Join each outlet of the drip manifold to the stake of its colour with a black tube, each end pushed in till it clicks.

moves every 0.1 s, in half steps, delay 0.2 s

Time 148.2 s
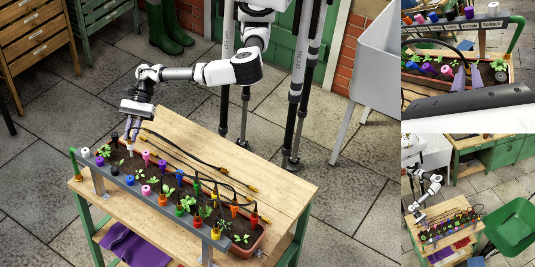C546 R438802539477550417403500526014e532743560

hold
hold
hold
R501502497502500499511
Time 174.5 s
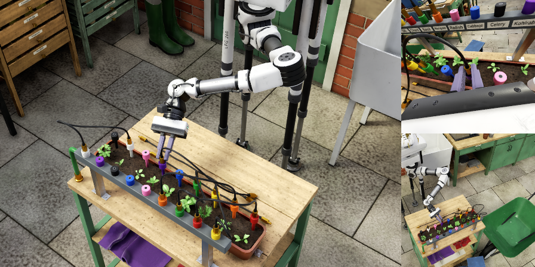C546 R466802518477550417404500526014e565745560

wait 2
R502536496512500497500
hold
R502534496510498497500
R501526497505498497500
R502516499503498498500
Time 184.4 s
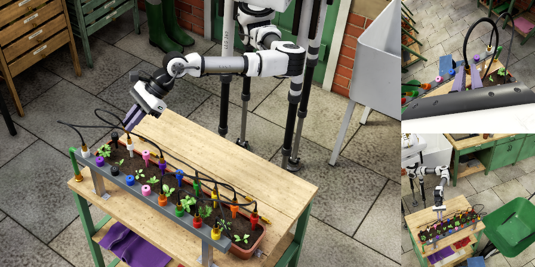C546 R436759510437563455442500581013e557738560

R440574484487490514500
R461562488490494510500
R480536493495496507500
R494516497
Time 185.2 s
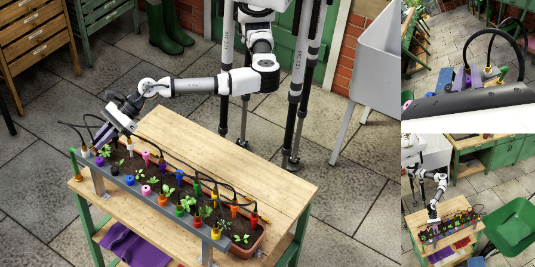C546 R418775507433549444435500576013e546748557

hold
R512510497
R520520495498500501500
R517524493
R505520493
R496516493
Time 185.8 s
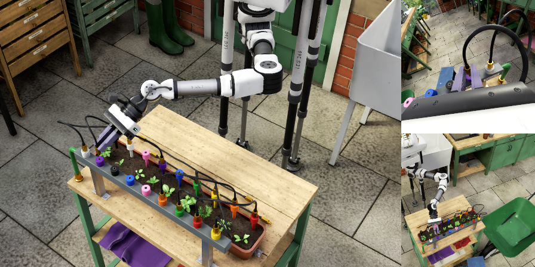C546 R421778506433548443435500576013e549750557

R494512494
R495510496
R498510497
R501518497502500499500
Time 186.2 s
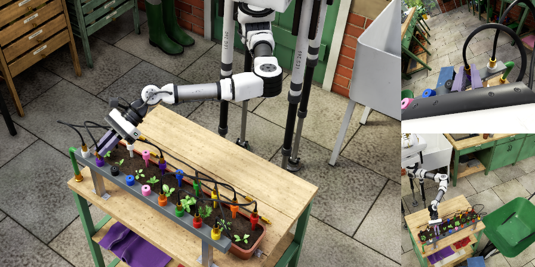C546 R420780505433548443436500576013e548752556

R501524497
R501524497502500496500
hold
hold
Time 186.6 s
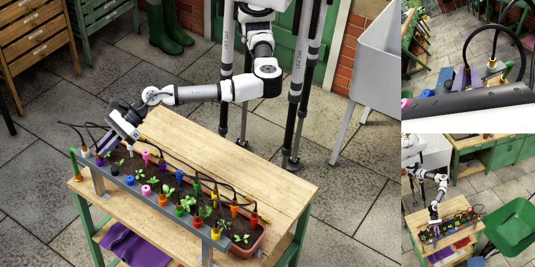C546 R420781505432547444436500577013e548754556

R501526497504498495500
R501532497506498494500
R500536496
R500538496
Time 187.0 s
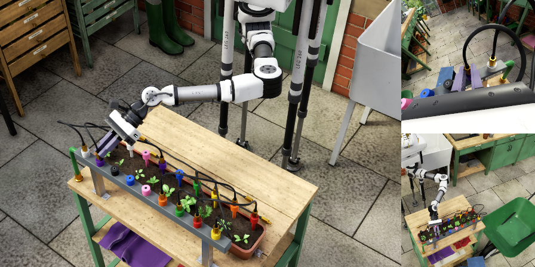C546 R420781505433548443436500577013e548754556

R501540495507500492500
R500542496
R500542496
R500544496
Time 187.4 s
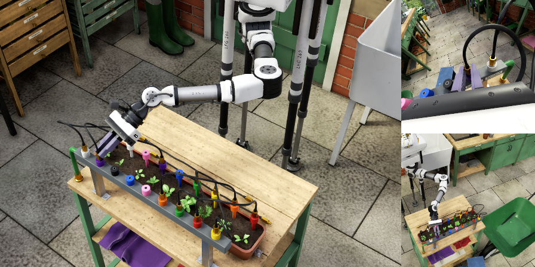C546 R420782505432548444436500577013e548754556

hold
R501544495508498491500
hold
hold
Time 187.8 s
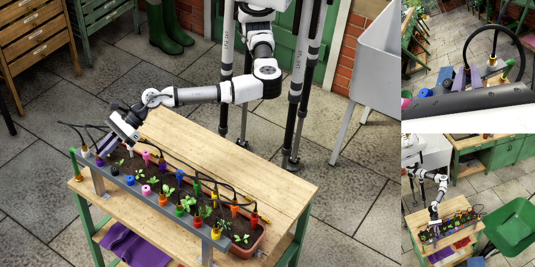C546 R420783505433548444436500577013e548754556

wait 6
R501528497504498495500e498494501
R502516496501498497500
R502508496502500499500
R502502496500500500500
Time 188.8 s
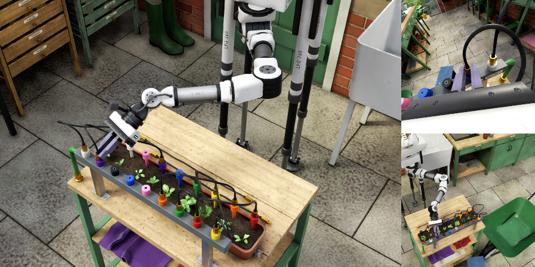C546 R420783505433548443436500576013e548753556

hold
hold
R502502499500498500510
hold
hold
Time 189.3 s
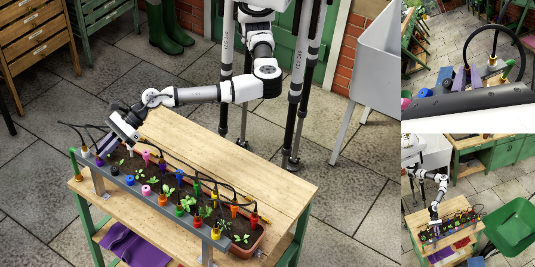C546 R420783505433548444436500577013e548753556

R502500499
hold
R506490506
R516480512
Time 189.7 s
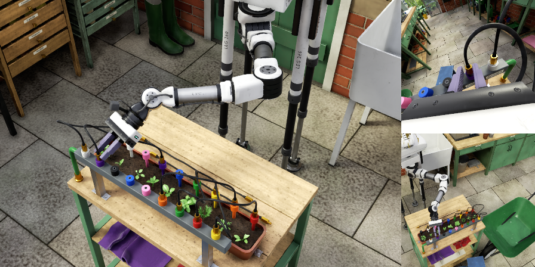C546 R420783505433548443435500576023e549753556

R531466514
R544460509501500497500
R566452490502500496500
R587450471505502493500
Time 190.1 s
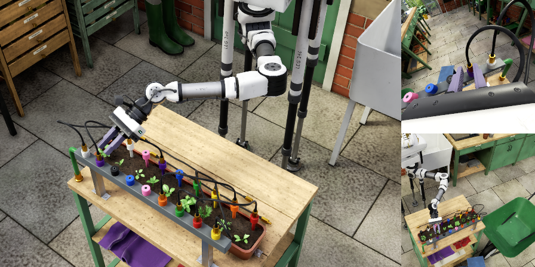C546 R426777507433548443435500576023e554750557

R604450461508500491500e575452526
R609450469511500487500e573452530
R610450495516500479500
R607450522522498474500
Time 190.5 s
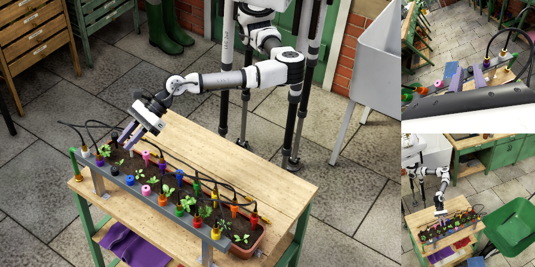C546 R446767501436555446435500576023e569741562

R593460550527492471500e535470524
R577476569530482469500e514492508
R558496584533472469500e492496498
R544506592533464469500e474496492
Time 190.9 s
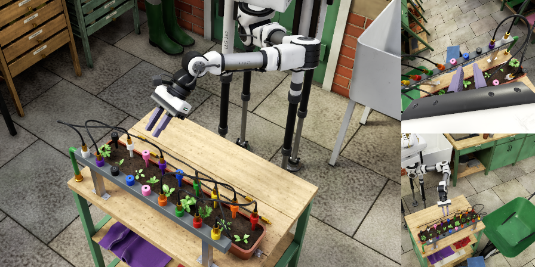C546 R465758509451574454431499572023e577734567

R537510596534460471500e464496490
R529516594535458473500e459484493
R509530585536456479500
R488546579537452481500
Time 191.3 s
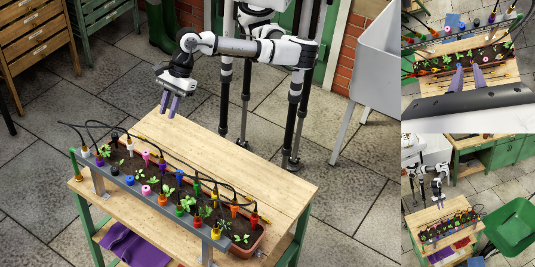C546 R473760528478591465415499552023e571732566

R469562571539450484500
R457568566540450489500
R452572565540448493500
R450572566539448496500
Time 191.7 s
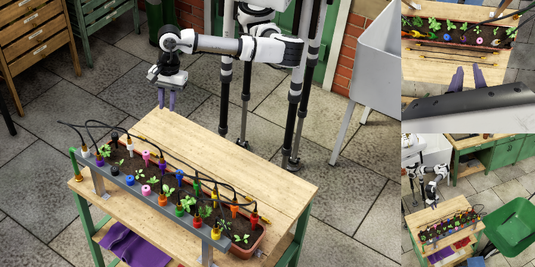C546 R468771543496599486402499521023e559731563

R452572565538448499500
R452572565539446503500
R452572565536444507500
R454574564534444511500
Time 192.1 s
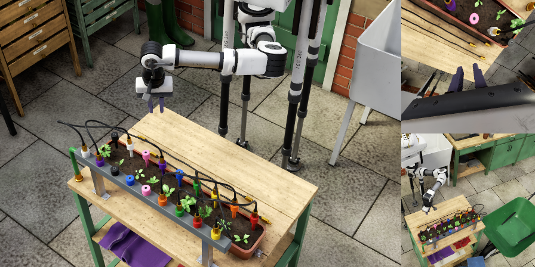C546 R458785556498599512401500483023e549739559

R458580556531444514500
R463586544530444515500e529554490
R468596532525442516500e537558492
R474600522521442516500
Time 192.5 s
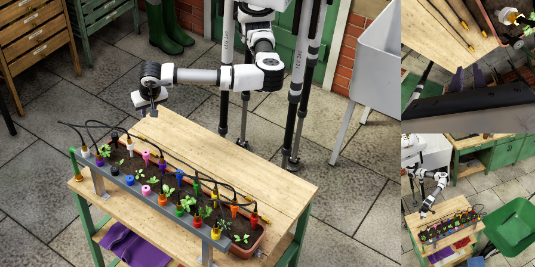C546 R450802568481594530415500447023e551750557

R480586514516450516500
R486564508510464513500
R491534505504480507500
hold
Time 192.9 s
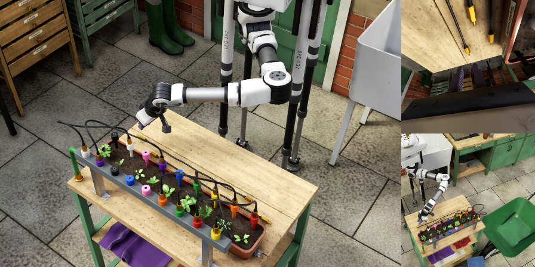C546 R445819571462587530439501421023e558760556

hold
hold
hold
R500514500
R498528501
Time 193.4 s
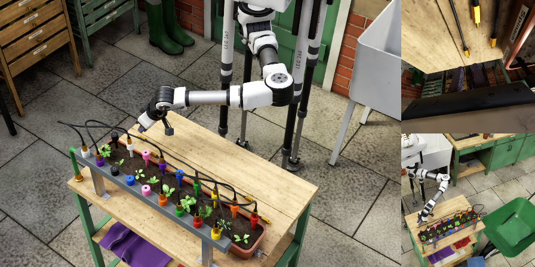C546 R445821571460587529441500419023e558761556

R497548502501498502500
R497556502
R498554501
R498542501
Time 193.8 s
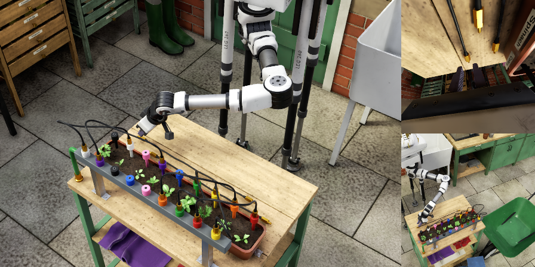C546 R444829572459586529442500419023e558765556

R499528498
R500518500500498500500
R500508500
hold
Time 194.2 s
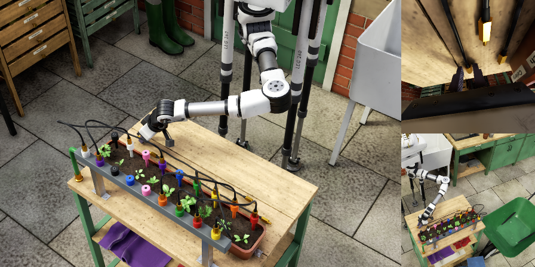C546 R444836572459586529442500419023e557768556

R500502500
hold
hold
R500502500500500500477
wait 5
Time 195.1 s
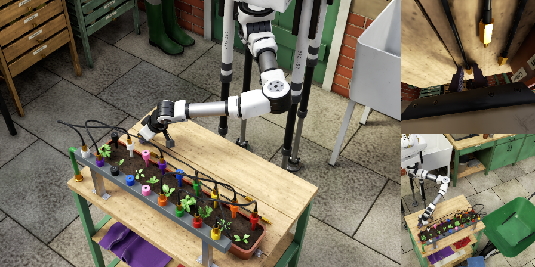C546 R444836572459586529442500418016e557768556

hold
hold
R500490500
R500474500497500499500
R500454500494504497500
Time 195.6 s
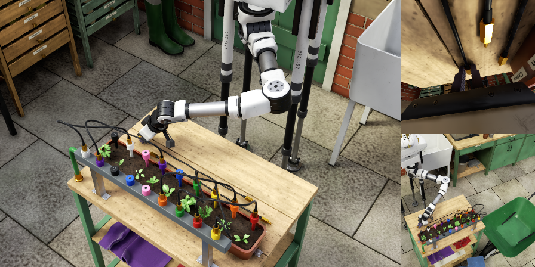C546 R444835572459586529442500418014e557768556

R499440503488508495500
R499434505474516492500e476430502
R499432505462524485500e462414506
R497432506452530481500
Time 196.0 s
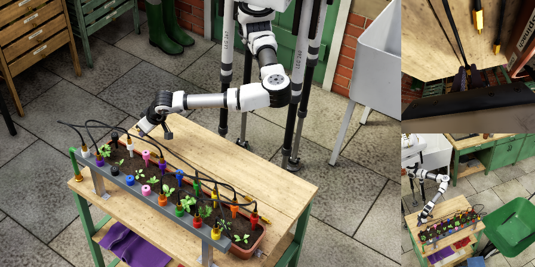C546 R444824572463590523438495422014e555758556

R497430506450530481500
R496428505449530483500
R495428503451532482500e451442519
R491434496450532481500e448486507
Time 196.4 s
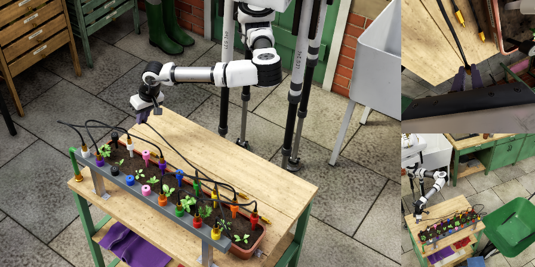C546 R443810573477597497422480441014e545738560

R483444487450530481500e444506502
R471456470448530482500e442508503
R463466459449530483500e438506508
R458472450449530483500e443492514
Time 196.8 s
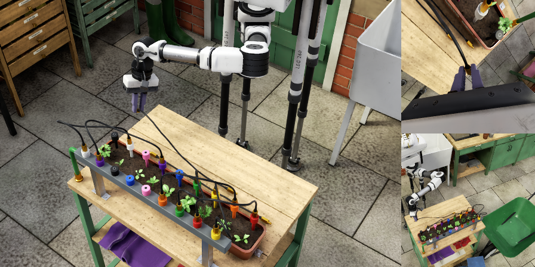C546 R440798571486593467409475468014e534737561

R457474449448530482500e445498513
R455474450448530482500e451494515
R455476450449532483500e459498512
R455484450449532483500e466506508
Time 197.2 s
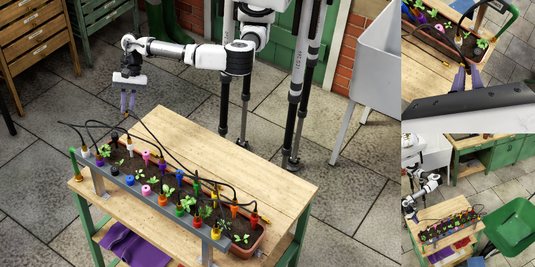C546 R431792561487578439402481497014e523736564

R460496454452530484500
R467510463460524486500
R478516474469518490500
R489512485483512494500
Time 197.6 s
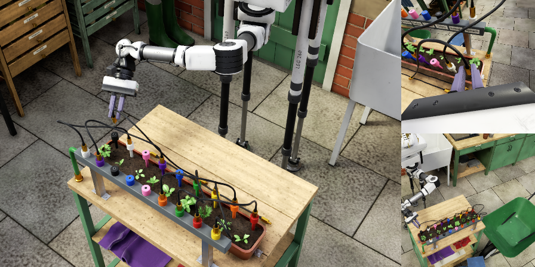C546 R423791551480556420402496521014e516736566

R497506495
hold
hold
hold
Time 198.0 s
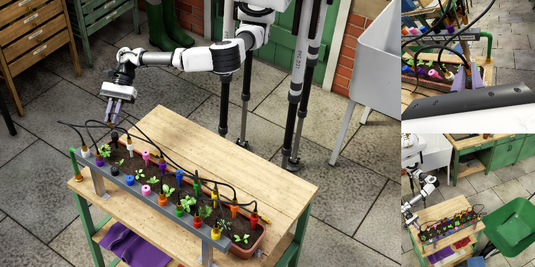C546 R422792550477550417404500526014e515737566

hold
hold
hold
R506510503499500503500
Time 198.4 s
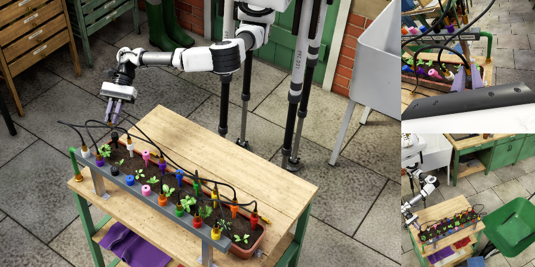C546 R422792550477551417403500526014e515737566

R513520506
R513524502
R505520497
R500516493
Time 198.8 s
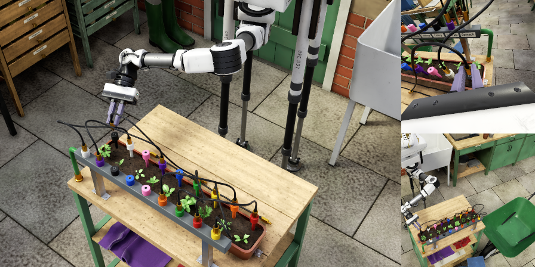C546 R423795550477550417404499526014e516738565

R499512494
R499510494
R500510496
R501514497503500501500
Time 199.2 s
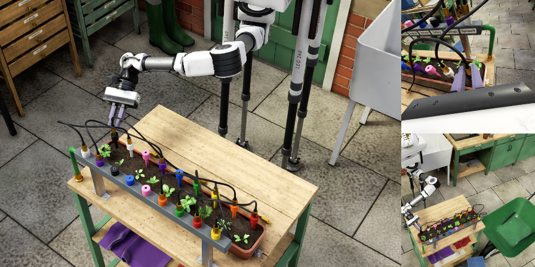C546 R423798549477550417403499526014e516740565

R500520500504500500500
R500520500
hold
hold
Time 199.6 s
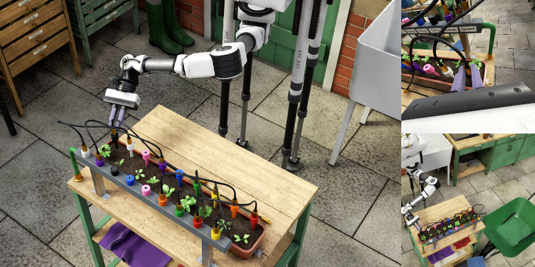C546 R423800549477550417404498526014e516741564

R499524498505500497500
R501532497508500498500
R501534497508500498500
R499534498
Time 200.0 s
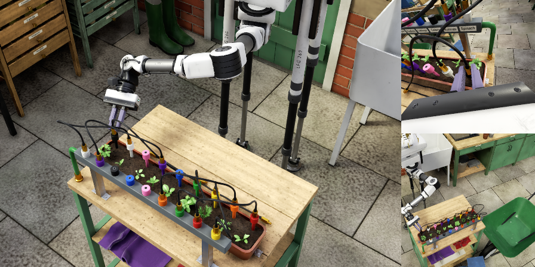C546 R423800549477550417403498526014e516741564

R499528498
R499530498
R499532498
hold
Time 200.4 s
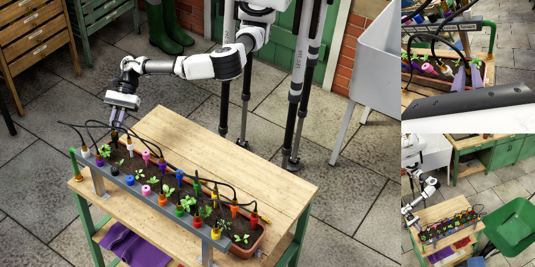C546 R424801549477550417403498526014e516742564

R499534498
R499534498510500497500
hold
R498534497
hold
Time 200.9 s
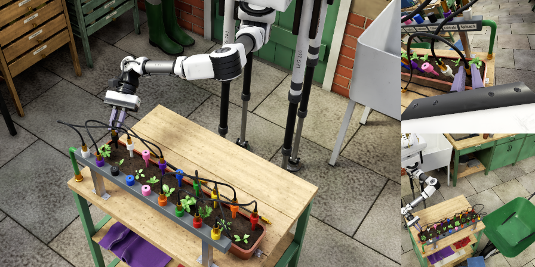C546 R424801549477551417403498525014e515742564

R498536497
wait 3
R498536497
R498536497511502496500
hold
hold
R500534496507500496500
R499526498505500497500
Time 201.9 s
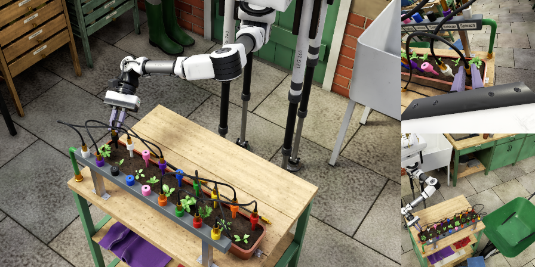C546 R424802549477551417403498526014e516743564

R499516498503500498500
R499508498502500499500
R499502498500500500500
R499500498
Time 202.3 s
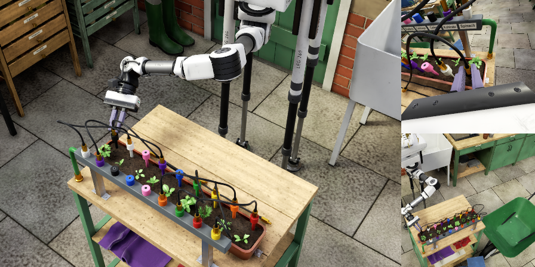C546 R424802549477551417403498526014e516742564

hold
hold
R500500500500500500511
hold
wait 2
